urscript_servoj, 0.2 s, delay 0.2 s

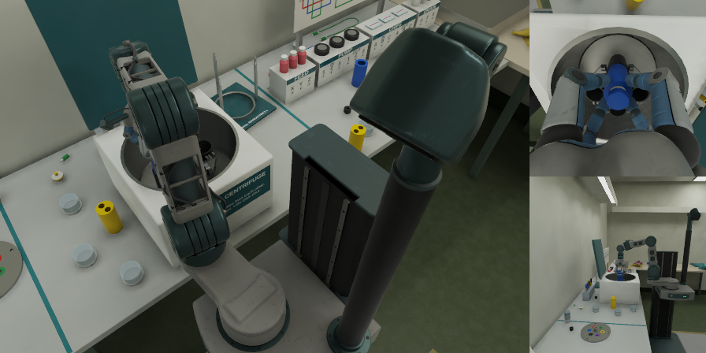R joints 86 17 1 111 1 68 32, 0 -477 267, 0 0 -100, -71 -71 0, 41, tips 0 -30 156, 30 0 157, 0 30 157, -30 0 156. Torso joints 591. Base. Camera 253 292 1053, -40 -50 -77, -78 63 -1
servoj([1.5018, 0.2885, 0.0189, 1.9389, 0.0115, 1.1858, 0.5540])
rq_move(189)
set_thumb([0.000, -0.030, 0.156])
set_index([0.030, 0.000, 0.157])
set_middle([0.000, 0.030, 0.157])
set_ring([-0.030, 0.000, 0.156])
set_torso([0.591])
set_base([0.000, 0.000, 0.0000])

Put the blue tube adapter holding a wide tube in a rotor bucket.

servoj([1.4907, 0.3058, 0.0848, 2.0440, 0.0077, 1.0146, 0.5520])
rq_move(213)
set_thumb([0.000, -0.018, 0.151])
set_index([0.010, 0.000, 0.147])
set_middle([0.000, 0.008, 0.147])
set_ring([-0.011, 0.000, 0.148])
set_base([0.000, 0.000, -0.0002])
